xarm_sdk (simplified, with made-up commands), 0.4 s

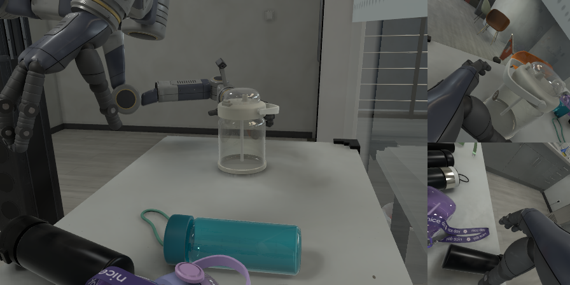R 422 -508 230, 0 0 -100, -55 -83 0, 96, tips 15 -12 123, 21 106 124, 4 106 125, -13 107 122, -28 104 102. L 524 93 111, -6 -96 -28, -100 7 -2, 96, tips 15 36 106, 21 -130 107, 4 -130 108, -12 -131 104, -30 -124 85. Camera 692 -887 342, -23 93 -29, 97 23 -3
right.set_servo_cartesian([421.8, -507.6, 230.1, -179.8, 0.0, -33.6])
right.set_gripper_position(850)
right.move_thumb(14.9, -12.0, 123.1)
right.move_index(21.1, 105.6, 124.2)
right.move_middle(3.9, 106.3, 125.3)
right.move_ring(-12.5, 106.7, 121.6)
right.move_little(-28.1, 104.4, 102.2)
left.set_servo_cartesian([524.3, 92.7, 111.0, -177.0, -73.5, -96.7])
left.set_gripper_position(850)
left.move_thumb(14.9, 36.5, 105.7)
left.move_index(21.5, -129.7, 107.3)
left.move_middle(3.8, -130.1, 107.9)
left.move_ring(-12.4, -131.1, 104.3)
left.move_little(-30.3, -123.9, 84.8)

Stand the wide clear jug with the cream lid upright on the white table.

right.set_servo_cartesian([421.7, -507.8, 230.1, -179.8, -0.1, -33.6])
left.set_servo_cartesian([498.2, 118.6, 139.5, -176.9, -73.6, -97.0])
left.set_gripper_position(849)
left.move_thumb(15.0, 36.4, 105.7)
left.move_middle(3.6, -130.7, 108.6)
left.move_ring(-12.3, -131.2, 104.3)
left.move_little(-30.5, -125.6, 83.7)
